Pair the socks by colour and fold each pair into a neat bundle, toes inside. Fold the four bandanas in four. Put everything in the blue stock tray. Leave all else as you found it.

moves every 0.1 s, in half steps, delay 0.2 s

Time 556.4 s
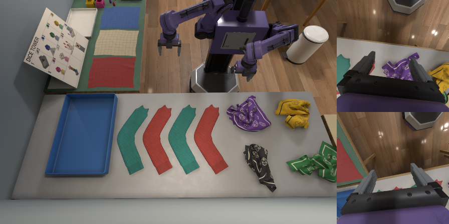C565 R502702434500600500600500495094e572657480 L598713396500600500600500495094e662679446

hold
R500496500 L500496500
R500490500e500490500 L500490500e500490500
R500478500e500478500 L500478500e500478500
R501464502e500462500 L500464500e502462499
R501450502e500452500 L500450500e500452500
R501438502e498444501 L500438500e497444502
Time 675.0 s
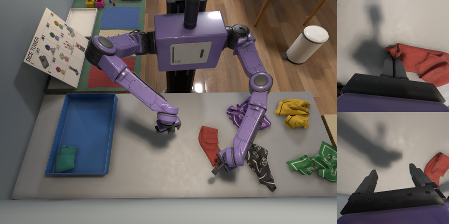C565 R500717322500600500593500538088e439628369 L568746288498600503454496589009e603671360

L495504511
L497504507500500500500
hold
L499504503
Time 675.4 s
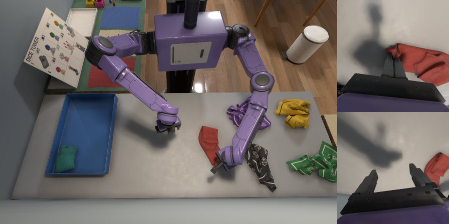C565 R500717322500600500593500538088e439628369 L567746289498600504454496589006e604671360

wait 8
L499502503
L499496503500502500500
L497482507499504498500
L497466509496508498500
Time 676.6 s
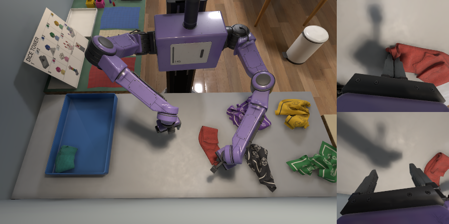C565 R500717322500600500593500538088e439628369 L567746290498600503454496589006e605671361

L493448515493510497500
L491438518493514497500
L487440524496516498500
L486450529499518498500
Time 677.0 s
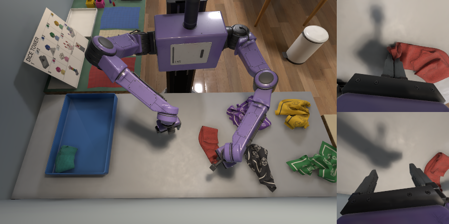C565 R500717322500600500593500538088e439628369 L567741291499600501458499591006e608666362

L483458536500520500500
L481464543500522500500e528480512
L477468548500522500500
L476474553502524499500
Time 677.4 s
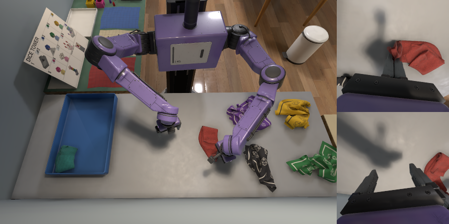C565 R500717322500600500593500538088e439628369 L564732296500600499468501595006e613660364

L477482555502524499500
L480492555503524501500
L483502556501524502500
L485510556501524502500
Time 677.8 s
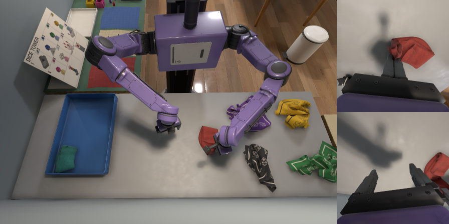C565 R500717322500600500593500538088e439628369 L560728304500600499480501598006e617658366

L488516557500524500500
L491522557502522499500
L493526553502518499500
L497530548501516502500
